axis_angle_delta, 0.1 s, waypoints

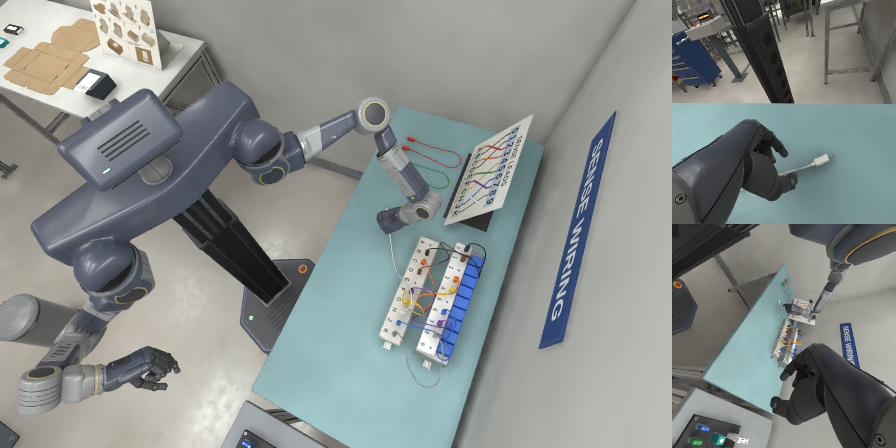R 281 -302 348, 56 10 -82, -18 98 0, 14, tips 15 26 124, 15 68 125, 6 43 74, -10 40 66, -22 39 59. L 292 452 68, -18 26 -95, 59 80 11, 14, tips 15 -26 124, 15 -67 125, 7 -43 74, -10 -40 66, -21 -39 60. Base. Camera 664 17 1222, -39 23 -89, 69 71 -12

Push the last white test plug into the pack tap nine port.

right position: 0.0 0.0 -0.1; rotation: 0.57 0.02 -0.82 0.6; gripper: 1.5; thumb: 0.0 0.0 0.0; index: 0.0 0.0 0.0; middle: 0.0 0.0 -0.1; ring: 0.0 0.0 0.0; little: 0.0 0.0 0.0
left position: -0.9 0.7 -0.9; rotation: 0.21 0.96 -0.17 5.3; thumb: 0.0 0.0 0.0; index: 0.0 0.0 0.0; middle: 0.0 0.0 -0.1; ring: 0.0 0.0 0.0; little: -0.1 0.0 0.0
base: 0.0 0.0 0.0
